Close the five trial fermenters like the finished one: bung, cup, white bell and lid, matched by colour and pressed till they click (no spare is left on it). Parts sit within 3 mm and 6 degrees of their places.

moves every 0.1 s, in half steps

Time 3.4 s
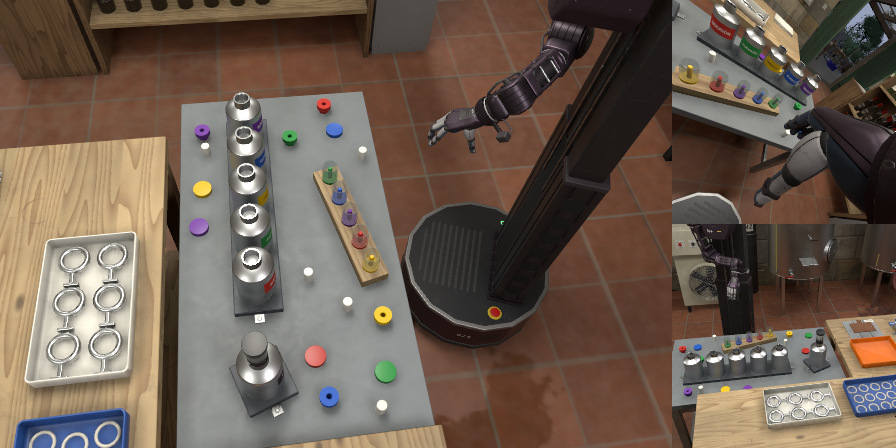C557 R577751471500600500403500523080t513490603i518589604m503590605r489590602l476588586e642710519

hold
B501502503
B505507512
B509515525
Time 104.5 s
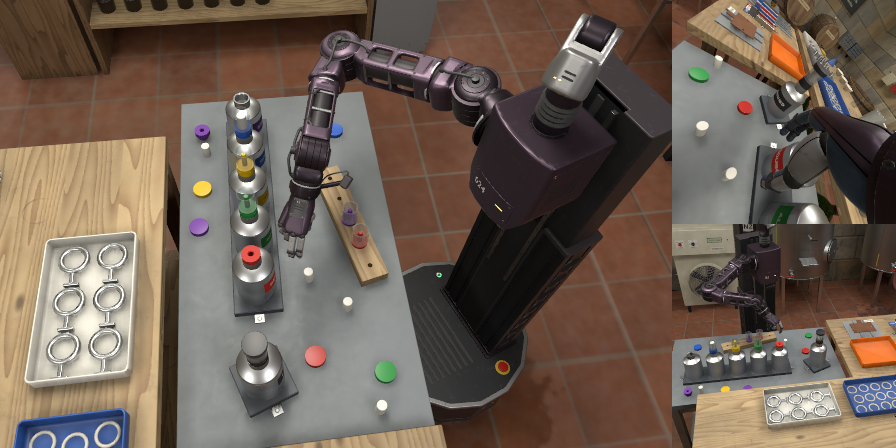C557 R492760407500600500469500405057t513505605i520574605m505574605r492534555l482533550e510708496

R575560448500492500500
R571562449500492500500e488540459
R570566450500494500500
R567570454500494500500
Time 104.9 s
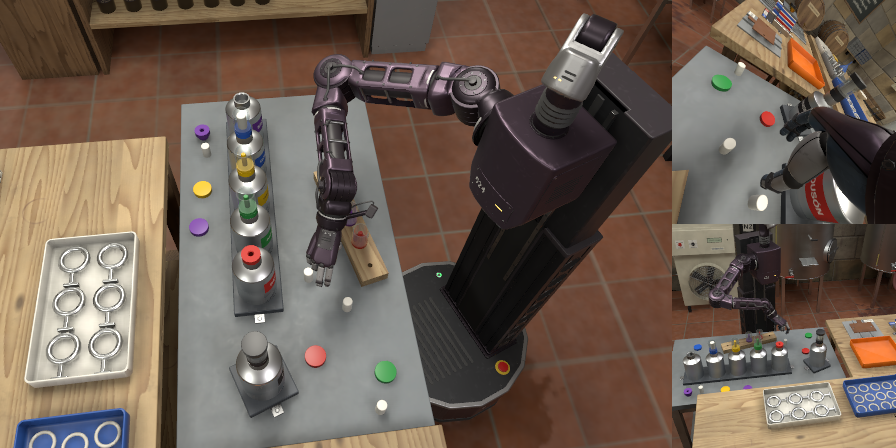C557 R506773397500600501473501404057t513505605i520574605m505574605r492534555l482533550e508716487

R562570458500494500500
R552566465
R538556473498496501500
R524542485
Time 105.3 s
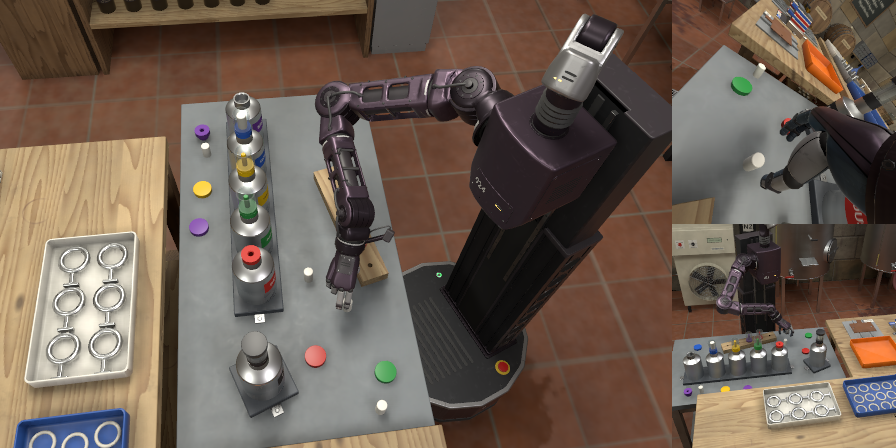C557 R516786391500600500476500403057t513505605i520574605m505574605r492534555l482533550e509728479

R512526492
R504512498
hold
hold
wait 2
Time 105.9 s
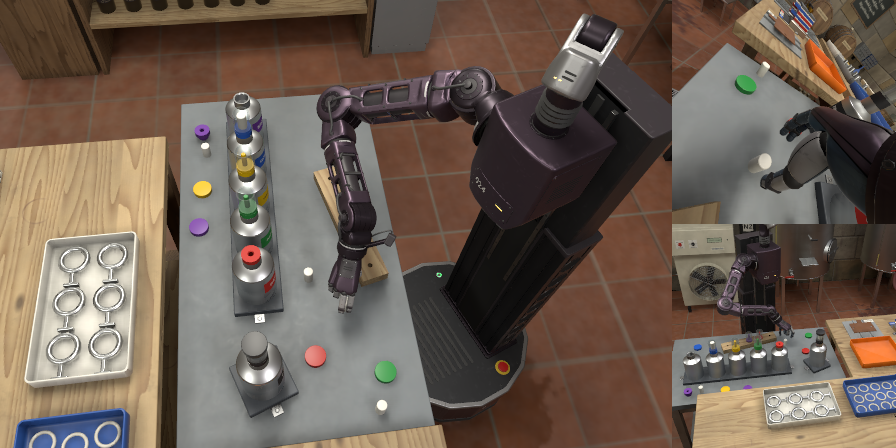C557 R517788391500600500477500403057t513505605i520574605m505574605r492534555l482533550e510730478

R502524499t500503500i500494500m500495500
R500546500
R502550499t500503500i500495500m500495500
R502538499t500503500i500495500m500495500
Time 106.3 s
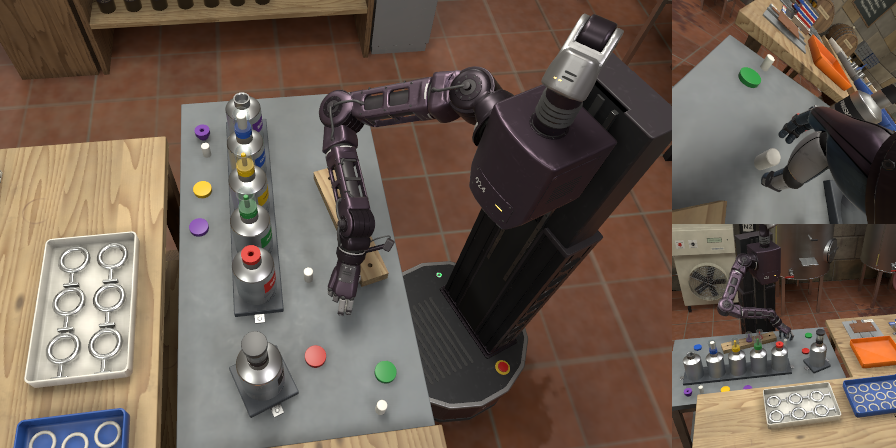C557 R516795391500600500477500403049t513507605i520569605m505569606r492534555l482533550e512734477

R502522499t500503500i500495500m500495500
Rt500503500i500495500m500495500
Rt500504500i500495500m500495500
Rt500504500i500495500m500495500
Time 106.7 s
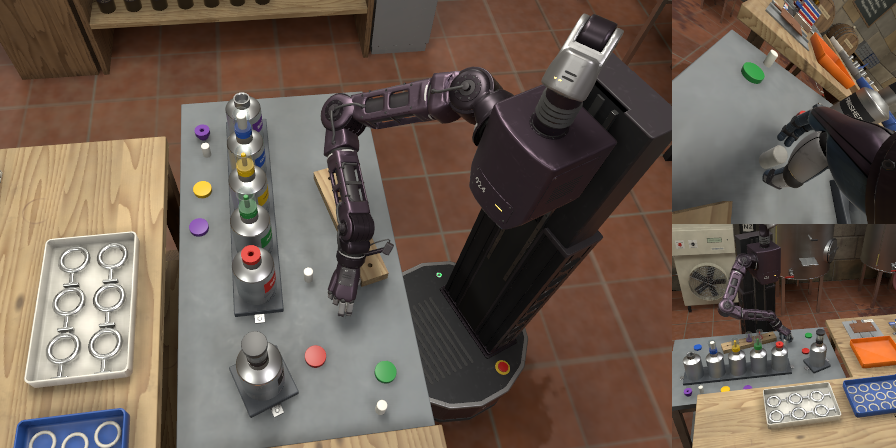C557 R517798391500600500477500403040t513511605i520563605m505563606r492534555l482533550e513735477

Rt500504500i500495500m500494500
Rt500505500i500495500m500494500
Rt500505500i500495500m500494500
Rt500505500i500495500m500494500
